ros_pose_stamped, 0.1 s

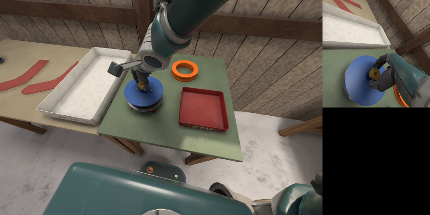R 409 155 962, 0 1 -100, 70 72 1, 45, tips 15 17 124, 23 77 126, 6 77 125, -10 40 66, -21 39 60. Base. Camera 119 13 1289, 51 11 -85, 20 -98 0
pose: {position: {x: 0.4093, y: 0.1549, z: 0.9625}, orientation: {x: -0.377, y: -0.926, z: -0.004, w: 0.000}}
gripper: {position: 0.0452}
thumb: {thumb_x: 0.0153, thumb_y: 0.0169, thumb_z: 0.1240}
index: {index_x: 0.0235, index_y: 0.0769, index_z: 0.1255}
middle: {middle_x: 0.0063, middle_y: 0.0773, middle_z: 0.1255}
ring: {ring_x: -0.0102, ring_y: 0.0401, ring_z: 0.0660}
little: {little_x: -0.0212, little_y: 0.0389, little_z: 0.0598}
base: {forward: 0.0000, left: 0.0000, turn_left: 0.000}

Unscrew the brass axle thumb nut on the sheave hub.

pose: {position: {x: 0.4092, y: 0.1550, z: 0.9626}, orientation: {x: -0.377, y: -0.926, z: -0.004, w: 0.000}}
gripper: {position: 0.0426}
thumb: {thumb_x: 0.0152, thumb_y: 0.0190, thumb_z: 0.1240}
index: {index_x: 0.0235, index_y: 0.0743, index_z: 0.1255}
middle: {middle_x: 0.0063, middle_y: 0.0748, middle_z: 0.1255}
ring: {ring_x: -0.0102, ring_y: 0.0405, ring_z: 0.0657}
little: {little_x: -0.0214, little_y: 0.0393, little_z: 0.0595}
base: {forward: 0.0000, left: 0.0001, turn_left: 0.000}
